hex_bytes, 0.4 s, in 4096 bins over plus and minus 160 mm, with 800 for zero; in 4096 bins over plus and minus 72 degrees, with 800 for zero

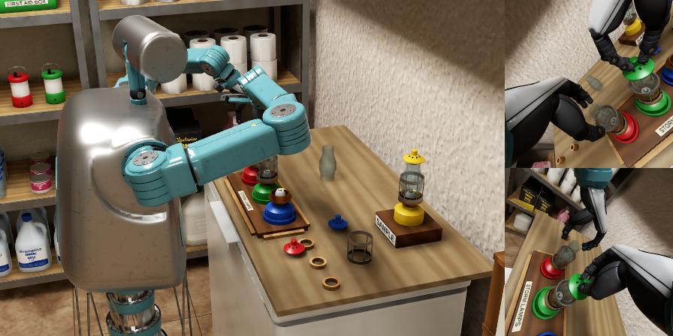R 20 720 1701, 5 100 7, 29 -8 95, 7, tips 16 35 124, 21 56 125, 4 57 126. L -15 738 1818, 0 100 0, -99 0 -17, 53, tips 15 -13 124, 22 -80 125, 4 -81 126. Base. Camera 957, -1 44 90, 100 2 0

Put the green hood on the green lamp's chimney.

8008007F3800800800E3F7FF79081B8088518137FA84A817800800800800800800721800800800800800800800800800800800800
